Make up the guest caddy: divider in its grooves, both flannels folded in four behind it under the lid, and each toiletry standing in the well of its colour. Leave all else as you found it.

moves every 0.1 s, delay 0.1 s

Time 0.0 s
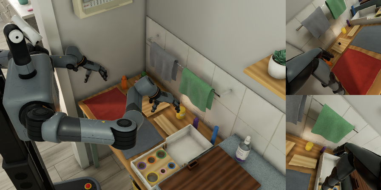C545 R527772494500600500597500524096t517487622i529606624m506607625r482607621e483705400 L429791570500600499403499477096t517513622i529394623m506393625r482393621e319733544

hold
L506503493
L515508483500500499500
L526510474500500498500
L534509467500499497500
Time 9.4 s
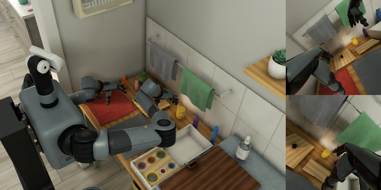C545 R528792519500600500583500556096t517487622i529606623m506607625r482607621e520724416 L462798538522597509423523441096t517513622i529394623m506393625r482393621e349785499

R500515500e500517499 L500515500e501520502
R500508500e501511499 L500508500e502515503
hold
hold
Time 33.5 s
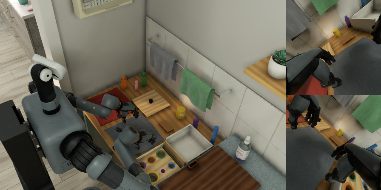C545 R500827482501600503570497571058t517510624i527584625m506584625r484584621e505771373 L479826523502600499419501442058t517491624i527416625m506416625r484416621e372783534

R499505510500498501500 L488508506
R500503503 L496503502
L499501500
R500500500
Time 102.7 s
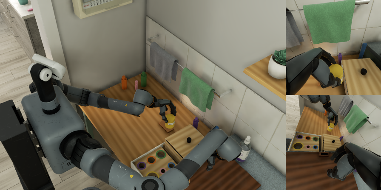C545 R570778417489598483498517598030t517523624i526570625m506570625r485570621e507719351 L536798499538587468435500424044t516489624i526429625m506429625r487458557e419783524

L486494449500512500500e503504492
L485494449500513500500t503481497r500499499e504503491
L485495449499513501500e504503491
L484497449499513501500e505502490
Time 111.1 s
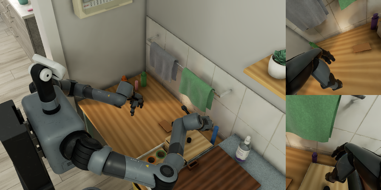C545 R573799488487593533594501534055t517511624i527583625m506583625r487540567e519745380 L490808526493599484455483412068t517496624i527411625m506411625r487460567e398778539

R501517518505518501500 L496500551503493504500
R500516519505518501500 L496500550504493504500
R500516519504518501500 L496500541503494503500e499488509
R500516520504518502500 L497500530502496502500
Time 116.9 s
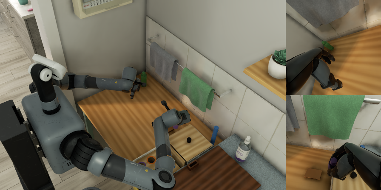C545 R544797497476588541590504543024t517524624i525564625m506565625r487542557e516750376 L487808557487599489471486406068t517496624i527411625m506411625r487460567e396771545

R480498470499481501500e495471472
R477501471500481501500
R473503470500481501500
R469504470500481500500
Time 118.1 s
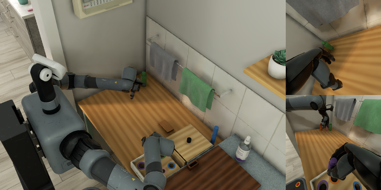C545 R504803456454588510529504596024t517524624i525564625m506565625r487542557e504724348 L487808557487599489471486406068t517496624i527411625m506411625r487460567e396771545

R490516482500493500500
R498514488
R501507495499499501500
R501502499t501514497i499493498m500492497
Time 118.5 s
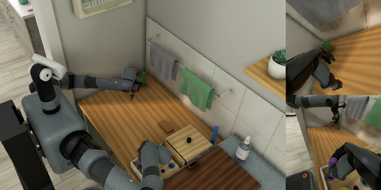C545 R498808448453588504517504598024t518525623i525564625m506565625r486543556e502723345 L487808557487599489471486406068t517496624i527411625m506411625r487460567e396771545

Rt500512497i500494498m500493497
hold
hold
R501506500501500499500m500493498
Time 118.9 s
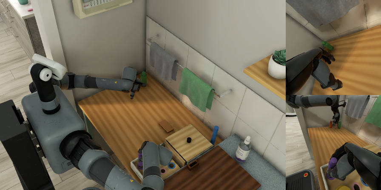C545 R498809448452588503516505599024t518524623i525564625m506565624r486543556e502723345 L487808557487599489471486406068t517496624i527411625m506411625r487460567e396771545

R501512501502500498500
R500514501
R500512501501500499500
R500512500
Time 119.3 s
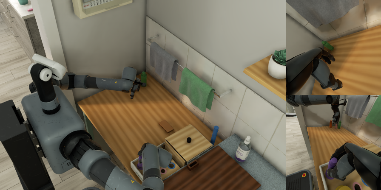C545 R499813448454588505516503599024t517524623i525564625m506565625r486543556e503726346 L487808557487599489471486406068t517496624i527411625m506411625r487460567e396771545

R500510500e503504504
R500506500
R500503500
hold
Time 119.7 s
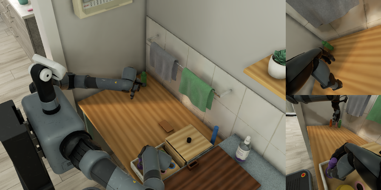C545 R499817448454589505516503599024t517524623i525564625m506565625r486543556e504728347 L487808557487599489471486406068t517496624i527411625m506411625r487460567e396771545

hold
hold
R500505500
R500510500
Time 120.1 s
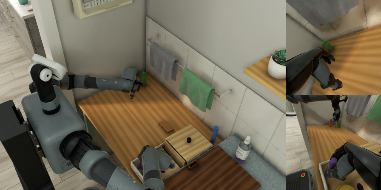C545 R499818448454589505516503599024t517524623i525564625m506565625r486543556e504728347 L487808557487599489471486406068t517496624i527411625m506411625r487460567e396771545

R500512500
R500510500t501510498i500496499m500494498
R500506500t500503500i500499500m500498500
Rt500499500i500501500m500501500
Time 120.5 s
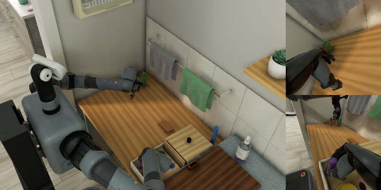C545 R499822448454589505516503599024t517524623i525564625m506565625r486543556e504731348 L487808557487599489471486406068t517496624i527411625m506411625r487460567e396771545

Rt500499500i500501500m500501500
Rt500499500i500502500m500502500
Rt500498500i500502500m500502500
Rt500495500i501507500m500507500r500499502
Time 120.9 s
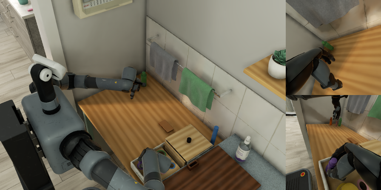C545 R499823448454589505516503599028t517522624i525566625m506567625r486543556e504732348 L487808557487599489471486406068t517496624i527411625m506411625r487460567e396771545

Rt500491500i501512500m500511499r500499505
Rt500493500r500499505
Rt500498500r500499505
Rr500499505
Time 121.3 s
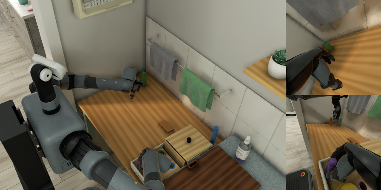C545 R499823448454589505516503599046t517514624i526577625m506577625r487542560e504732348 L487808557487599489471486406068t517496624i527411625m506411625r487460567e396771545

Rr500499505
R500497499 L500499502t500497500i500501500m500503500
R500484500 L499494510501497500500t500495500i500503500m500505500
R501470500 L497488521502493501500i500504500m500504500
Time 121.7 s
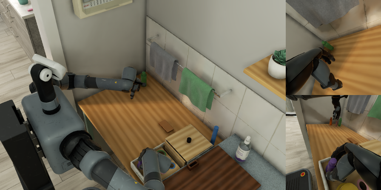C545 R499822448454589505516503599047t517515624i526578625m506579624r487540566e504731348 L487808558487599489471486406067t517495624i527411625m506411625r487460567e396771545

R508462498498503498500 L494484533502488501500t500499500i500499500m500501500
R517462496496506496500 L492482543503484501500t500495500i500501500m500503500r500500499
R527470494493510494500 L488486547504483501500t500499500m500501500r500500501
R536479492491512492500 L484492548505482501500t500496500m500502500r500500499e501488507
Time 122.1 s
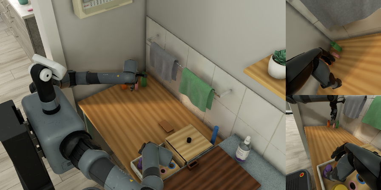C545 R502808447457590505521505598047t517515624i526578625m506579624r487540566e501721345 L485801571487599490487488402060t517491624i527413625m506416625r487460567e398768547

R539483492491513491500 L481501546505482501500t500502500i500501500m500499500r500500501
R541484491491514491500 L478507545505482501500
R540484491491514491500 L477513541505483501500t500502500
R542483490491514491500 L477516537505485501500
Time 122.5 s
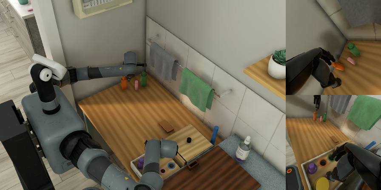C545 R519799444469595500541513590047t517515624i526578625m506579624r487540566e498715343 L476801591487599493514495401058t517490624i527415625m506416625r487460567e398765549

R545482488491514491500 L482514527504489501500r500500499
R547482487490513491500 L488510517502492500500
R548483486491513491500 L494505508501496500500
R550482485491513491500
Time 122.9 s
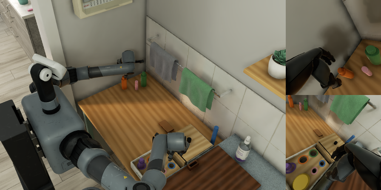C545 R539792439481598491560519577047t517515624i526578625m506579624r487540566e499714344 L468807604487599496532500405059t517491624i527415625m506416625r487460567e398765549

R549483485492511492500
R549483485492510492500
R548485484492510493500
R545486485494509494500e512504513
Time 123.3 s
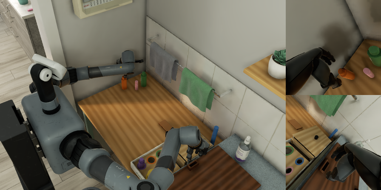C545 R561785432491598482575519563047t517515624i526578625m506579624r487540566e503716347 L468807604487599496533500406059t517491624i527415625m506416625r487460566e397765549

R534490489495507495500
R522493492496504496500
R511497496498502498500
R504498498
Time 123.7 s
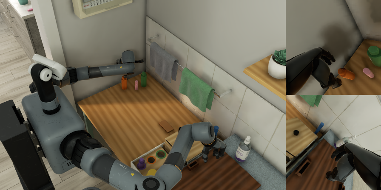C545 R577780427495597475583518553047t517515624i526578625m506579624r487540566e507718352 L468807604487599496533500405059t517491624i527415625m506416625r487460566e397765549

R501499500500500499500
R500500500
hold
hold
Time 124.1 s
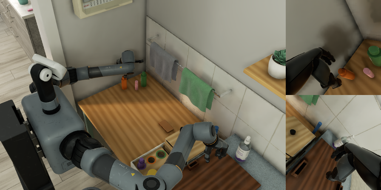C545 R578779427496597475584517552047t517515624i526578625m506579624r487540566e507718352 L468807604487599496533500405059t517491624i527415625m506416625r487460566e397765549

L501512501
L502524501
L503529501e504505496
L502527502e504504497
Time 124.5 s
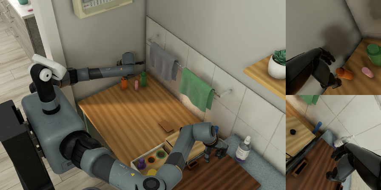C545 R578779426496597475584517552047t517515624i526578625m506579624r487540566e507718352 L468812605487599496533500406059t517491624i527415625m506416625r487460566e398766548

L501523501
L500519500
L500511500
hold
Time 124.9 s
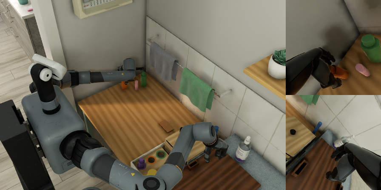C545 R578779426496597475584517552047t517515624i526578625m506579624r487540566e507718352 L469823605487599496533500406059t517491624i527415625m506416625r487460566e400768546

hold
Lt500497500i500502500m500503500
Lt500495500i500504500m500505500
Lt500495500m500505500
Lt500496500i500504500m500505500
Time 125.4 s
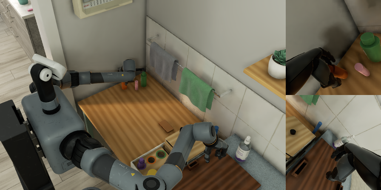C545 R578779426496597475584517552047t517515624i526578625m506579624r487540566e507718352 L469824605487599496533500405054t517488624i527417625m506418625r487460566e400769546

Lt500496500i500505500m500505500
Lt500496500i500505500m500505500
Lt500496500i499506500m500505500
Lt500496500i499506500m500505500
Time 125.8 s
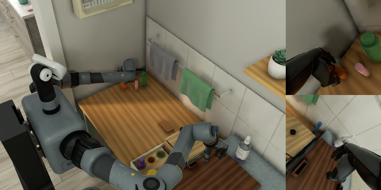C545 R578779426496597475584517552047t517515624i526578625m506579624r487540566e507718352 L469824605487599496533500406043t517483624i526423625m506425625r487460566e400769546

Lt500496500i499506500m500505500
Lt500496500i499506500m500505500
Lt500496500i499506500m500505500
Lt500496500i499507500m500501500
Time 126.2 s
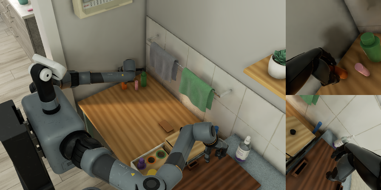C545 R578779427496597475584517552047t517515624i526578625m506579624r487540566e507718352 L469824605487599496533500406032t517479624i526430625m506431625r487460566e400769546

Lt500501500i499507500
Lt500494499i500504499m500504499
Lt501486497i500505498m500507498r500500497
Lt501488497i500503498m500505498
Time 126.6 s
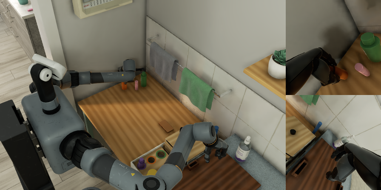C545 R578779426496597475584517552047t517515624i526578625m506579624r487540566e507718352 L469823605487599496533500406029t517480624i525435626m506432625r487460566e400769546

L500498499t501487497i500505498r500500497
L503487499m500506498r500500497
L506475497500501500500i499506498r500500497
L512473484500505500500t501487498r500500497
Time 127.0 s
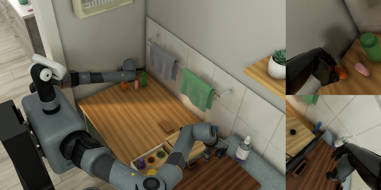C545 R578779427496597475584517552047t517515624i526578625m506579624r487540566e507718352 L469822605487599496533500406027t517477623i525434625m506432625r487460562e400768546

L516479469501511500500t501486497i499507498r500500497
L516487458501515500500t502485496i499508498m500508497e490503500
L513494453500517501500t502483496r500499498e488504499
L513497451499519501500e490505498
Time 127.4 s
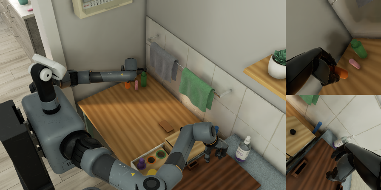C545 R578779426496597475584517552047t517515624i526578625m506579624r487540566e507718352 L476812594487599499519501402027t517477623i525434624m506433625r487460559e398768547

L513497451499519500500i499509498r500499499e492506497
L512497452500518500500r500499499e494505497
L512497452500518500500e497505497
L513496452499519500500e500504497
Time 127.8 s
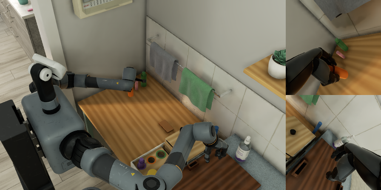C545 R578779427496597475584517552047t517515624i526578625m506579624r487540566e507718352 L481811572487599503491501400027t517477623i525434625m506433624r487458557e394770546

L513496451499519501500e503504497
L512495451500518500500e505503497
L513494451500518500500e508503497
L514493450499518500500e512503496
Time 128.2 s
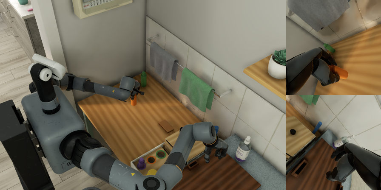C545 R578779427496597475584517552047t517515624i526578625m506579624r487540566e507718352 L487809551488599506463501407027t517477623i525434625m506433624r487458557e395772545

L514491450499518500500e514503495
L515490449500519500500e517502494
L515489450500519500500e520501494
L515488449499519500500e522500493
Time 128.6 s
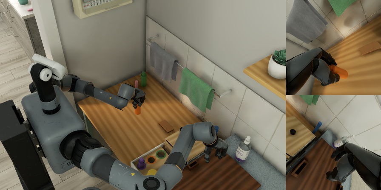C545 R578779427496597475584517552047t517515624i526578625m506579624r487540566e507718352 L494806529490599509439501421027t517477623i525434625m506433624r487458557e401773543

L515486449499518500500e524499492
L515486450500518500500
L515486451500519500500
L515486451499519500500
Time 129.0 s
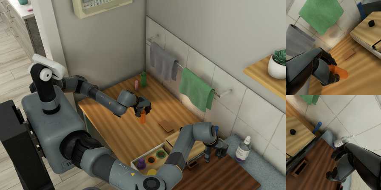C545 R578779427496597475584517552047t517515624i526578625m506579624r487540566e507718352 L500800507493599512419501441027t517477623i525434625m506433624r487458557e412773539

L515486451499518500500
L515486451500518500500e529492486
L515485450500518500500e529490486
L515485449499519500500e529490483
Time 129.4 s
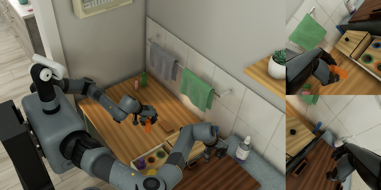C545 R578779427496597475584517552047t517515624i526578625m506579624r487540566e507718352 L507794486496599513406501466027t517477623i525434625m506433624r487458557e424771533

L514488451499518500500
L509499458500514500500
L503513465500510500500
L497527475
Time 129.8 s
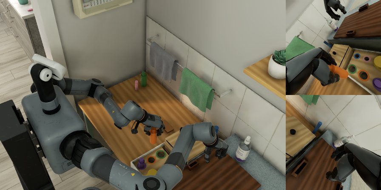C545 R578779426496597475584517552047t517515624i526578625m506579624r487540566e507718352 L513790465499599514400500491027t517477623i525434625m506433624r487458557e435768525

L493534483499502499500
L492532489
L494524492
L496514495
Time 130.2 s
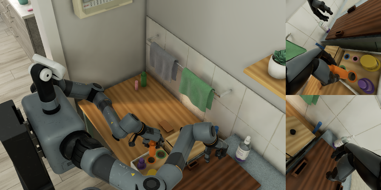C545 R578779426496597475584517552047t517515624i526578625m506579624r487540566e507718352 L511803456500599514400501496027t517477623i525434625m506433624r487458557e434772522

L498506498
hold
hold
hold
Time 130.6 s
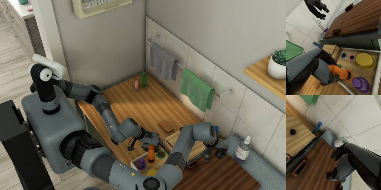C545 R578779426496597475584517552047t517515624i526578625m506579624r487540566e507718352 L510807455500599513400501496027t517477623i525434625m506433624r487458557e433774521

hold
L501507500e500499501
L501514500e499501501
L501515500e497503500
L500513500e497503500
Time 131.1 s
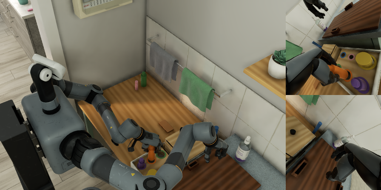C545 R578779426496597475584517552047t517515624i526578625m506579624r487540566e507718352 L511810455500599513400501496027t517477623i525434625m506433624r487458557e433774521

L500511500
L499511500
L500507500
L500502500
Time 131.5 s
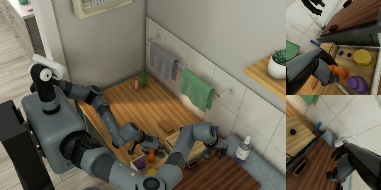C545 R578779426496597475584517552047t517515624i526578625m506579624r487540566e507718352 L511815455500599513400501496027t517477623i525434625m506433624r487458557e432775521

hold
hold
L500505500
L500511500
